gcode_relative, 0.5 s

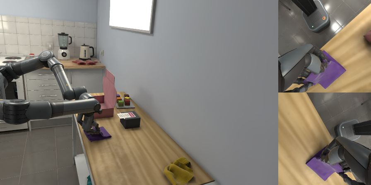R 680 -76 862, 58 43 -69, -61 -33 -72, 0, tips 16 41 124, 24 51 125, 6 51 126, -13 48 121. L 638 24 862, 72 6 -70, 68 17 71, 0, tips 18 -47 119, 25 -60 124, 6 -58 124, -13 -55 121. Base. Camera 672 -1138 1478, 21 92 -32, 98 -19 9

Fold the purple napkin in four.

T1 G91 G1 X-17.2 Y-10.6 Z-16.4 A0.0 B0.9 C0.5 S0.0
T2 G91 G1 X-18.0 Y-9.6 Z-16.0 A-0.5 B0.5 C0.0 S0.0
